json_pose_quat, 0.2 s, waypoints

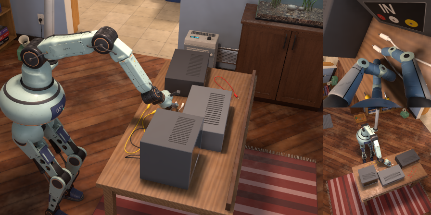R 616 245 44, 27 76 -59, 3 -62 -78, 29, tips 0 29 102, 17 9 146, -17 9 146. Base. Camera 1052 -1515 1307, -22 78 -58, 95 30 3
{"arm": {"position": [0.616, 0.245, 0.044], "rotation": [0.433, -0.891, 0.045, -0.127], "gripper": 0.029, "thumb": [0.000, 0.029, 0.102], "index": [0.017, 0.009, 0.146], "middle": [-0.017, 0.009, 0.146]}, "base": [0.000, 0.000, 0.000]}

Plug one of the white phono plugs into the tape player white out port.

{"arm": {"rotation": [0.435, -0.890, 0.046, -0.127], "thumb": [0.000, 0.028, 0.102]}}
